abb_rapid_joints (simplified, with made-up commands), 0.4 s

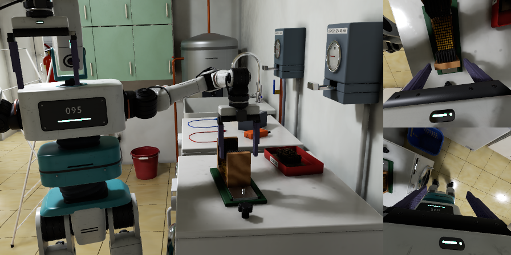R joints 157 13 -106 78 -26 106 -115, 302 -43 427, 0 0 -100, 0 -100 0, 128. L joints 65 113 -54 115 -76 97 -4, 260 520 142, 1 0 -100, 18 98 0, 105. Torso joints 394. Base. Camera 1284 65 533, -93 26 -26, 28 96 -3
T_ROB_R: MoveAbsJ [157.5,13.5,-106.1,78.0,-26.5,106.5,-115.4], v10, fine, tool0;
T_ROB_R: g_MoveTo 128.0;
T_ROB_L: MoveAbsJ [64.7,112.5,-53.7,114.8,-75.8,97.1,-4.1], v10, fine, tool0;
T_ROB_L: g_MoveTo 104.9;
Set_torso [394.2];
Set_base [0.0,0.0,0.0];

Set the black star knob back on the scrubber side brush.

T_ROB_R: MoveAbsJ [157.5,13.4,-106.1,77.8,-26.5,106.5,-115.4], v10, fine, tool0;
T_ROB_L: MoveAbsJ [58.8,103.8,-40.9,109.4,-76.4,104.9,8.1], v150, fine, tool0;
T_ROB_L: g_MoveTo 64.9;
